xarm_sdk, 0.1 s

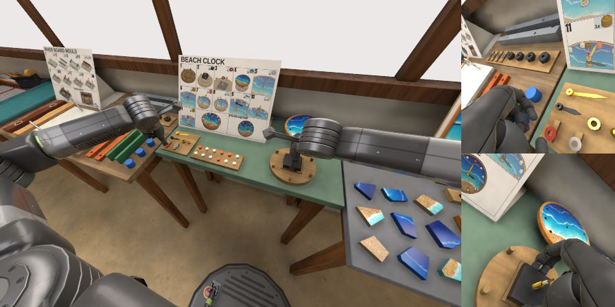R 537 -18 825, 0 0 -100, 100 1 0, 50, tips 15 11 124, 24 77 125, 6 77 125, -10 43 56, -22 42 51. L 471 483 825, 0 0 -100, -57 -82 0, 14, tips 17 -26 106, 18 -68 108, 6 -43 74, -10 -40 66, -21 -40 59. Base. Camera 159 34 1251, 59 29 -76, 37 -93 -6
right.set_servo_cartesian([536.9, -17.8, 824.6, 180.0, -0.1, 90.5])
right.set_gripper_position(444)
right.move_thumb(14.9, 11.5, 124.5)
right.move_index(24.1, 76.6, 125.4)
right.move_middle(6.1, 76.8, 125.3)
right.move_ring(-9.8, 43.0, 55.8)
right.move_little(-22.0, 41.7, 50.7)
left.set_servo_cartesian([471.3, 482.9, 824.8, 179.9, -0.1, -34.6])
left.set_gripper_position(128)
left.move_thumb(17.3, -26.1, 106.5)
left.move_index(17.6, -67.8, 107.6)
left.move_middle(6.1, -43.3, 74.3)
left.move_ring(-10.3, -40.1, 66.0)
left.move_little(-21.2, -39.6, 59.3)
base.move(0.0, 0.0, 0.0)

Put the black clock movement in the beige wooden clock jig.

right.set_servo_cartesian([538.4, -19.4, 821.8, 180.0, 0.0, 90.4])
right.set_gripper_position(315)
right.move_thumb(16.2, 39.6, 119.5)
right.move_index(22.7, 62.7, 123.1)
right.move_middle(5.9, 63.8, 121.2)
right.move_ring(-9.9, 43.2, 55.7)
right.move_little(-21.7, 41.7, 50.7)
left.set_servo_cartesian([471.4, 483.0, 824.5, 179.8, -0.1, -34.6])
left.set_gripper_position(129)
left.move_thumb(17.1, -26.2, 106.1)
left.move_index(17.5, -68.0, 107.6)
left.move_middle(6.1, -44.1, 74.1)
left.move_ring(-10.4, -40.2, 66.0)
left.move_little(-20.9, -39.6, 59.3)
base.move(0.1, 0.0, 0.0)
